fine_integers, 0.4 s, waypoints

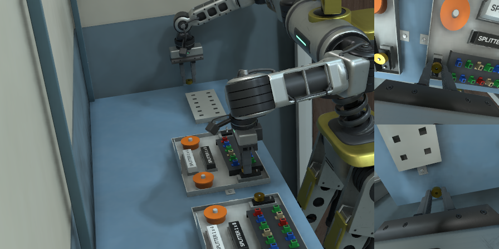R 335 -574 39, -1 0 -100, 100 0 -1, 24. L 288 65 47, 0 0 -100, -5 -100 0, 25. Base. Camera 579 1427 897, -10 -88 -46, -98 16 -10
33516,-57449,3897,-22167,-22230,76,2425,28769,6489,4668,31358,-822,-15,2474,0,0,0

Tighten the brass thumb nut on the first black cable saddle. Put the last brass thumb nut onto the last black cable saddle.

32653,-50200,8361,-18586,-25348,69,1637,28610,6607,4568,27492,-15093,-11,1585,0,-1,0
